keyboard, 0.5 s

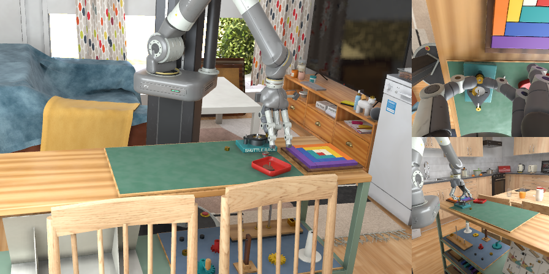R 262 589 1661, 0 100 0, 27 0 -96, 10, tips 0 -19 158, 30 105 171, 0 15 160, -30 105 171. Base. Camera 1494, 2 35 94, 100 -6 0

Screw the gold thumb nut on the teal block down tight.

> e7 x10 thumb 0 3 -1 index 0 -8 4 middle 0 -3 -2 ring 0 -9 5
